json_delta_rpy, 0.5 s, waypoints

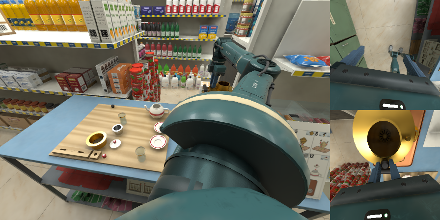R 124 -796 1054, 0 -1 -100, -49 87 -1, 24. L 452 370 1133, 0 0 -100, 0 -100 0, 110. Base. Head -63 38. Camera 69 -76 1383, 36 -70 -62, -89 -46 0

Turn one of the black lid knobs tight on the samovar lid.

{"right": {"position": {"x": -0.1, "y": 0.0, "z": -0.1}, "rotation": {"roll": -0.2, "pitch": -0.1, "yaw": 0.5}, "grip": 0.35}, "left": {"position": {"x": 0.2, "y": -0.2, "z": 0.2}}, "base": {"forward": 0.2, "left": 0.0, "turn_left": 0.0}, "head": {"pan": 0.1, "tilt": 0.0}}
